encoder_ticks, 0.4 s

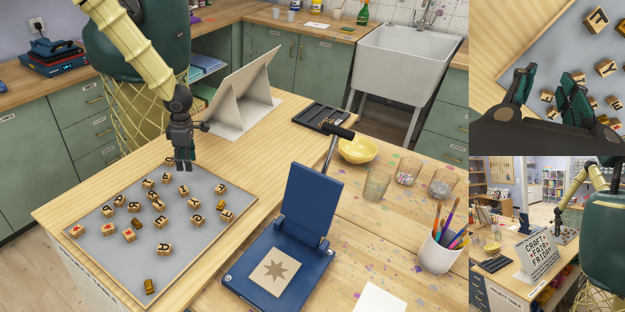R joints 140 39 0 119 114 32 5, 589 -422 84, 0 1 -100, 50 -87 -1, 46. Torso joints 755. Base. Camera 1212 -1014 770, -46 64 -62, 81 58 0
3644,2497,2046,3406,3341,2407,2106,46,755,0,0,2048

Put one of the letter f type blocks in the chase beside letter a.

3665,2519,1979,3421,3303,2380,2123,46,755,0,0,2048
